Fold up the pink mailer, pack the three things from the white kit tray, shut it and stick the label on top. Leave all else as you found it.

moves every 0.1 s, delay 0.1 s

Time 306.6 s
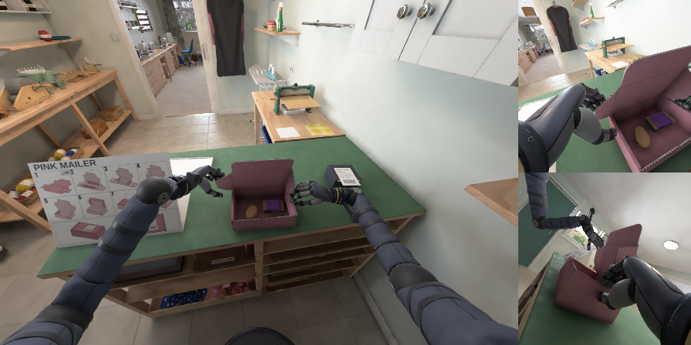C542 R536633358418557505443418504014t515534624i521562626m504563626r487561622l472563609e591615282 L467609356554581520501524403050t515486625i521421625m504421626r488420622l473419609e400616265 E497542

Ri500493498m500484491 L486523512495492505500
Rm500483491 L486525509495492505500
Ri499493498 L492520502495494504500
Rm501483491 L502515490496497502500
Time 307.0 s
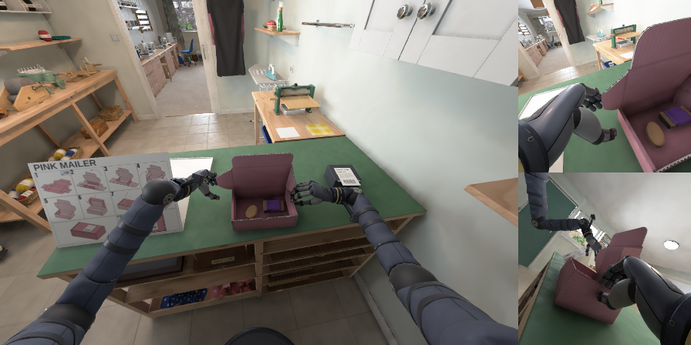C542 R536633358418557505443418504013t515534624i521561625m503562626r487561622l472563609e591615282 L462617358548586520509518402050t515486625i521422625m504421625r488420622l473419609e401616264 E497542

L510510481497499500500
Rm502483491 L517507478499499497500i500501500
L522503482503499494500
Ri500494499m501483491 L527498489508499492500
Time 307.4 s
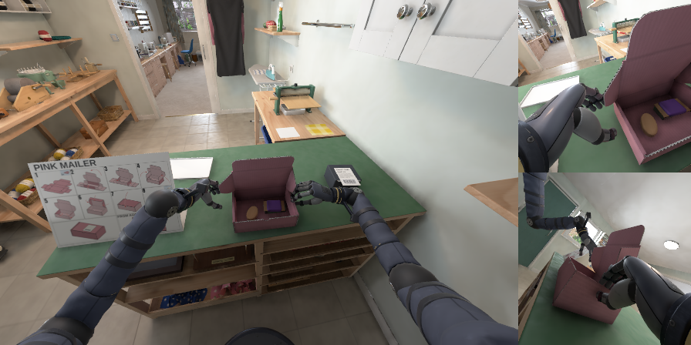C542 R537633358418557505443418504012t515534624i521560625m504561625r487561622l472563609e591615282 L466621351549585520512516402050t515486625i521421625m504421625r488420622l473419609e402619260 E497542

L528493495511498491500
L527491502512497491500
Rm502485493 L525491509513496492500
Ri500496499 L522491515515495493500
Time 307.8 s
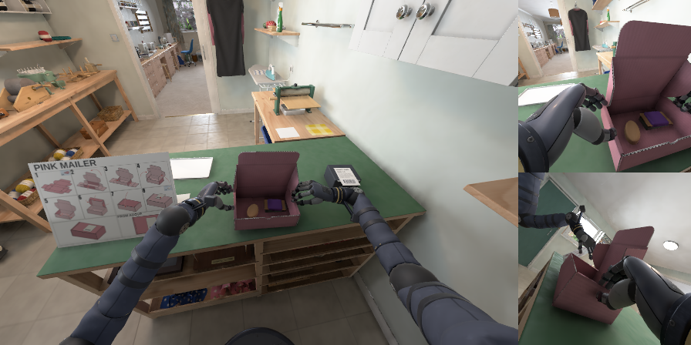C542 R537633358418557506443418504011t515533625i521558625m502558623r487561622l472563609e591615282 L476617350558574535519529406050t515486625i521422625m504421625r488420622l473419609e410626253 E497542

Rm502487495 L519492517515494495500
Ri500497499 L512496512510496497500i501498500
Rm501488497
Ri500498499m501489497 L501501503i501497501
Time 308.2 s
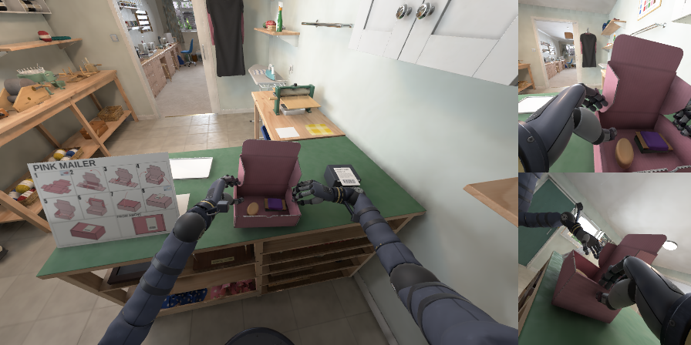C542 R537632359418557506443418504011t515532625i521558625m504557623r487561622l472563609e591615282 L482614355559563550527543414049t515486625i521423625m504421625r488420622l473419609e422632249 E497542

Rm501489498 Li500496501
Rt500502499i500499499m500490497
Ri500499499m500491498
Ri500499499 Li501497500
